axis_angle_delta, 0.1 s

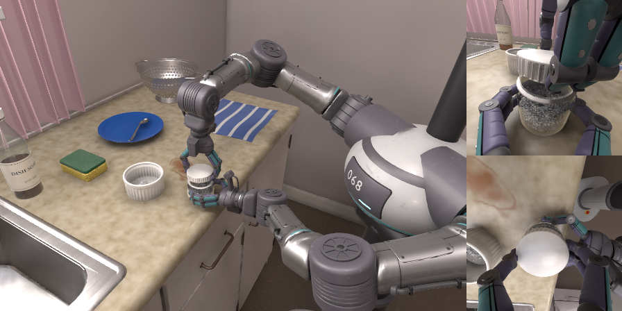R 377 -190 67, 0 0 -100, -83 55 1, 50, tips 0 -33 96, 8 28 96, -8 29 96. L 379 -186 25, 69 -71 -15, -72 -69 0, 51, tips 0 32 95, 8 -30 96, -8 -30 96. Camera 482 349 485, -26 -79 -56, -96 29 4

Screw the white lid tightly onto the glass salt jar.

right position: 0.1 0.1 -0.6; rotation: -0.02 -0.02 -1.00 17.0; gripper: 3.5; thumb: 0.0 2.3 -0.4; index: 0.0 -1.7 -0.3; middle: 0.0 -1.9 -0.3
left position: 0.0 0.0 0.0; rotation: 0.14 0.99 -0.09 0.1; gripper: 3.7; thumb: 0.0 -3.9 -1.5; index: 0.0 3.3 -0.9; middle: 0.0 3.3 -0.9
